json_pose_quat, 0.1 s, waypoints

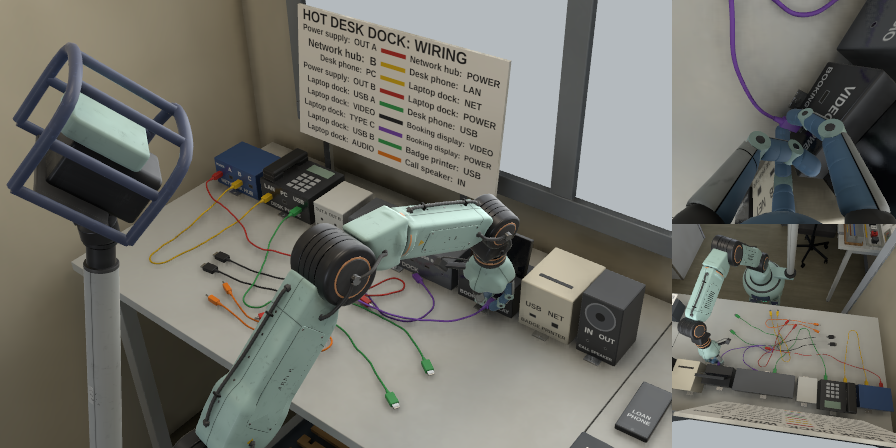R 627 -82 44, 22 13 -97, 98 -2 21, 19, tips 0 28 102, 13 4 148, -10 3 148. Base. Camera -501 -759 1179, 59 56 -58, 65 -76 -7
{"arm": {"position": [0.627, -0.082, 0.044], "rotation": [0.031, 0.705, 0.698, 0.122], "gripper": 0.019, "thumb": [0.000, 0.028, 0.102], "index": [0.013, 0.004, 0.148], "middle": [-0.010, 0.003, 0.148]}, "base": [0.000, 0.000, 0.000]}

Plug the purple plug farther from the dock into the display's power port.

{"arm": {"position": [0.629, -0.083, 0.044], "rotation": [0.032, 0.699, 0.704, 0.126], "gripper": 0.021, "thumb": [0.000, 0.028, 0.101], "index": [-0.011, 0.002, 0.136], "middle": [0.017, 0.001, 0.133]}}
